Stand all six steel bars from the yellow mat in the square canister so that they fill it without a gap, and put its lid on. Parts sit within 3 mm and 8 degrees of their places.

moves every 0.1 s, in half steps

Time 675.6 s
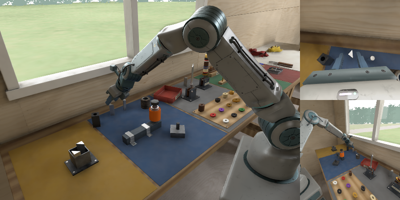C528 R449614462448576538559500580040e534522389

R487528512
R488522508500498500500
R491516505
R497506503
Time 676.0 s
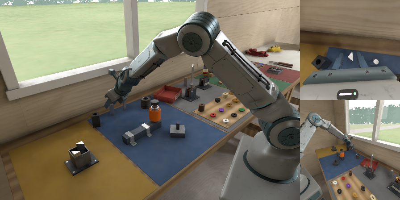C528 R446619464448577538559500581040e532525393

hold
hold
R500500500500500500460
hold
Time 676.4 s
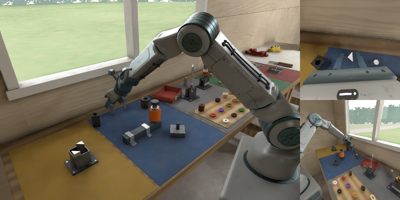C528 R446620464448576538559500581020e531526393

hold
hold
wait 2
R500484500e504494495
R499464497e506490485
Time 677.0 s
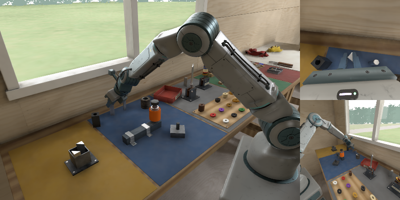C528 R446619464448577538559500581015e532525393

R489438489e505488465
R478424480498502499500e498492450
R463418468495508496500e484506433
R457418457495514491500e471522426
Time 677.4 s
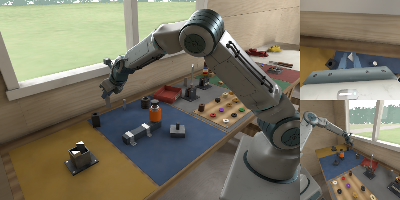C528 R442604460450578538561501580015e531524383

R452428442492522488500
R454440432488530487500e452556431
R456454420487534488500e453560440
R461466409489534489500
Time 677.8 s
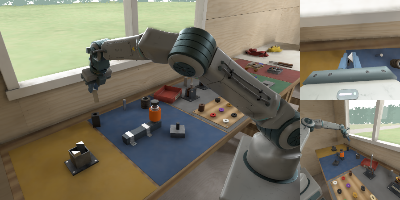C528 R432591446464585540575500567015e522534369

R468478401490536492500e470552456
R476488398493536495500e474552451
R482496394494534498500e482544448
R489500392498534499500e490536449
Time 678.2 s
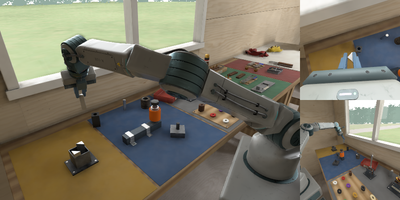C528 R427588425478588542589500546015e517544359

R495504395502534501500
R499510394504534501500
R505512395507534503500e496542440
R509514396512536503500e496556440
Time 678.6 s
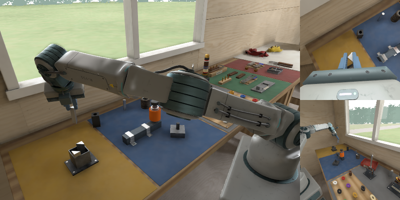C528 R427590402488586549597500523015e517552347

R513516397516534502500
R514518400517532500500
R518518406517528500500
R517518414515524500500
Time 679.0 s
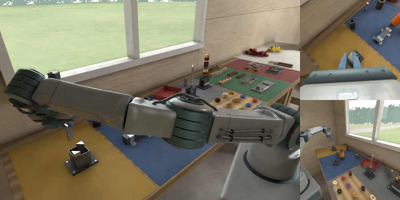C528 R430594381500580561600500500015e516562337

R513516434511514500500
R508512458504506500500
R506506481
R501502492
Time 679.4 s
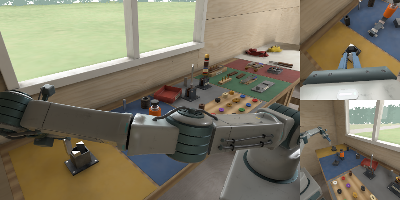C528 R432596371504576564600500493015e516566334

hold
hold
R502500501
hold
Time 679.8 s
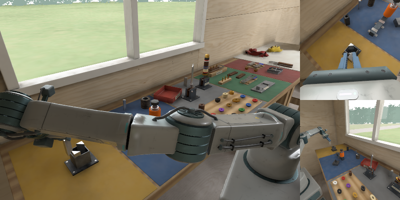C528 R432597371504577564600500493015e516566334

hold
hold
R496504520
R493508540
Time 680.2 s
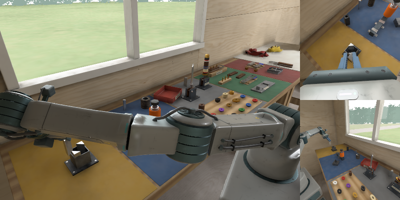C528 R432597372504577564600500494015e516566334

R487512555
R485512554
R489516545
R493518529
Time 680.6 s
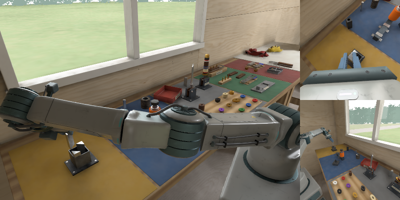C528 R429600383504577564600500493015e513568340

R497520514501500503500
R500522504
R502530501
R500536500499500502500
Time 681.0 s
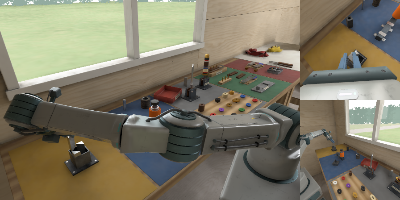C528 R429605384504577564600501493015e513570338

R497544501501500503500
R498542499501500503500
R498540499
R497532501499500502500
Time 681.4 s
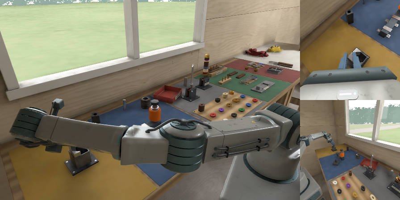C528 R428613384502576565600502493015e514574335

R497522501
R498512499
R498506499
hold
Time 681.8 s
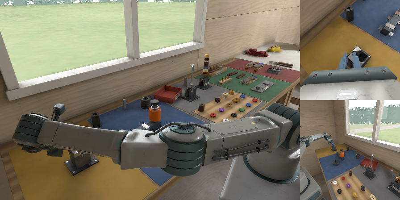C528 R428617385502576564600502493015e514576335

hold
R500500500499500502513
hold
hold
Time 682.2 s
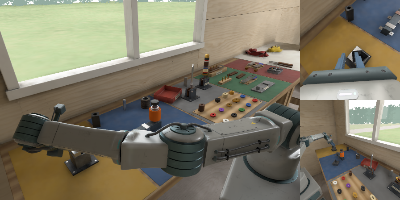C528 R428617384502577564600503493028e514576335

hold
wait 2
R499484502
R502468505500500500512
R517458522
